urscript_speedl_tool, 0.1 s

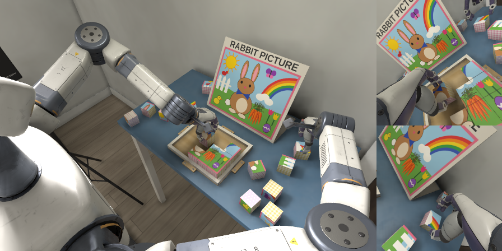R 333 667 502, 0 100 0, 27 0 96, 54, tips 15 12 124, 24 81 125, 6 81 125, -10 41 66, -22 39 60. L 4 667 567, -1 100 0, -70 0 -72, 40, tips 15 -19 124, 24 -74 125, 6 -74 125, -10 -43 56, -22 -42 51. Base. Camera 1588, -7 73 68, 100 10 0

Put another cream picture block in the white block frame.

speedl(in_tool([-0.004, 0.000, 0.025, 0.01, -0.04, -0.04]), a=5) # right
rq_move(112) # right
set_thumb([0.000, 0.000, 0.000]) # right
set_index([0.000, 0.000, 0.000]) # right
set_middle([0.000, 0.000, 0.000]) # right
set_ring([0.000, 0.000, 0.000]) # right
set_little([0.000, 0.000, 0.000]) # right
speedl(in_tool([0.032, 0.009, 0.035, 0.01, 0.04, 0.00]), a=5) # left
rq_move(188) # left
set_thumb([0.000, 0.000, 0.000]) # left
set_index([0.000, 0.000, 0.000]) # left
set_middle([0.000, 0.000, 0.000]) # left
set_ring([0.000, 0.000, 0.000]) # left
set_little([0.000, 0.000, 0.000]) # left
set_base([0.000, 0.000, 0.00])
